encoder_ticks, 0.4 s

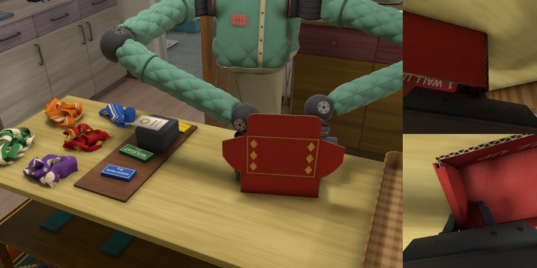R joints 89 19 -106 91 -91 72 -110, 776 65 14, 0 2 -100, -4 100 2, 40. L joints 80 58 -99 118 -138 65 -104, 764 278 29, 57 3 -82, -4 100 0, 10. Torso joints 597. Base. Camera 1838 184 825, -83 -20 -52, -21 98 -4
3063,2263,837,3084,1012,2871,795,40,2956,2707,919,3388,477,2787,865,10,597,0,0,2048

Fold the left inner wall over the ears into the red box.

3059,2256,831,3078,1009,2872,797,41,2938,2701,911,3378,449,2771,880,9,594,0,0,2048
